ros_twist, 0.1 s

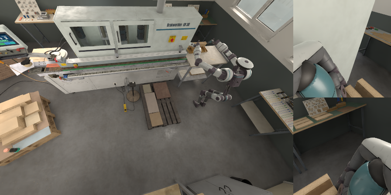R 1138 -65 1017, 45 49 -74, 72 -69 -2, 0, tips 30 52 101, 27 51 150, 9 54 93. L 1100 414 1013, 69 -17 -70, -33 -94 -10, 0, tips 30 -55 100, 27 -55 152, 9 -55 93. Base. Camera -800 1810 2396, 43 -14 -89, -15 -99 9

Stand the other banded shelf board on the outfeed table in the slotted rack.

right_twist: {linear: {x: 0.027, y: -0.059, z: 0.016}, angular: {x: 0.00, y: 0.00, z: 0.00}}
right_gripper: {position: 0.000}
right_thumb: {thumb_x: 0.000, thumb_y: 0.000, thumb_z: 0.000}
right_index: {index_x: 0.000, index_y: 0.000, index_z: 0.000}
right_middle: {middle_x: 0.000, middle_y: 0.000, middle_z: 0.000}
left_twist: {linear: {x: 0.019, y: 0.063, z: 0.016}, angular: {x: 0.00, y: 0.00, z: 0.00}}
left_gripper: {position: 0.000}
left_thumb: {thumb_x: 0.000, thumb_y: 0.000, thumb_z: 0.000}
left_index: {index_x: 0.000, index_y: 0.000, index_z: 0.000}
left_middle: {middle_x: 0.000, middle_y: 0.000, middle_z: 0.000}
cmd_vel: {linear: {x: 0.000, y: 0.000}, angular: {z: 0.00}}
